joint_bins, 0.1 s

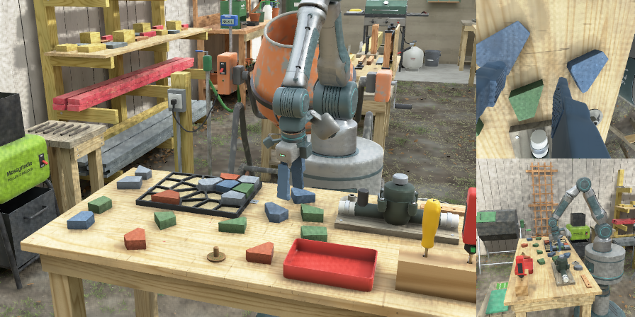R joints 20 20 125 2 46 -81, 383 -123 75, -19 9 -98, -84 50 21, 61. Torso joints 132. Base. Camera 1760 -147 625, -94 -9 -33, -10 100 -1

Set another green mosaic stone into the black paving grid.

121 130 126 130 128 133 173 128 128 128 128
